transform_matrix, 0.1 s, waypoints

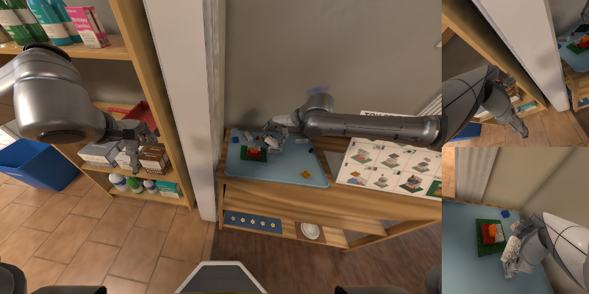R 635 -238 100, 0 -1 -100, 76 65 -1, 57, tips 12 14 134, 26 87 135, 7 87 135, -11 47 60. L 432 224 230, 0 0 -100, -100 0 0, 104, tips 9 10 133, 25 -112 135, 6 -113 135, -11 -113 131. Base. Camera 136 0 558, 70 0 -71, 0 -100 0
right matrix: -0.646 0.763 -0.003 0.635 0.763 0.646 -0.008 -0.238 -0.004 -0.008 -1.000 0.100; gripper: 0.057; thumb: 0.012 0.014 0.134; index: 0.026 0.087 0.135; middle: 0.007 0.087 0.135; ring: -0.011 0.047 0.060
left matrix: 0.000 -1.000 -0.003 0.432 -1.000 0.000 0.001 0.224 -0.001 0.003 -1.000 0.230; gripper: 0.104; thumb: 0.009 0.010 0.133; index: 0.025 -0.112 0.135; middle: 0.006 -0.113 0.135; ring: -0.011 -0.113 0.131
base: 0.000 0.000 0.000

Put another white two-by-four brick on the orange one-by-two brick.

right matrix: -0.936 0.351 -0.002 0.647 0.351 0.936 -0.006 -0.192 0.000 -0.006 -1.000 0.099; gripper: 0.042; thumb: 0.017 0.059 0.121; index: 0.024 0.063 0.130; middle: 0.006 0.063 0.128
left matrix: 0.000 -1.000 -0.001 0.432 -1.000 0.000 0.000 0.225 0.000 0.001 -1.000 0.230
base: 0.000 0.000 -0.001
